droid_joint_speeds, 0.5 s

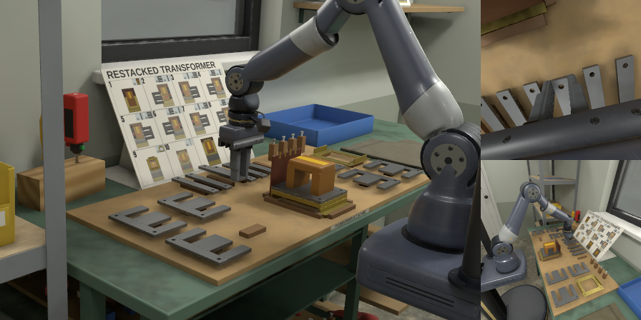R joints -8 42 82 0 56 7, 536 67 927, -1 0 -100, 0 100 0, 21. Torso joints 517. Base. Camera -356 1169 1375, 60 -75 -28, -77 -64 6

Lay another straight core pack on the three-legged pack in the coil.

[0.00, -0.03, -0.01, 0.00, 0.04, 0.00, 1.00, 0.000, 0.000, 0.000, 0.000]
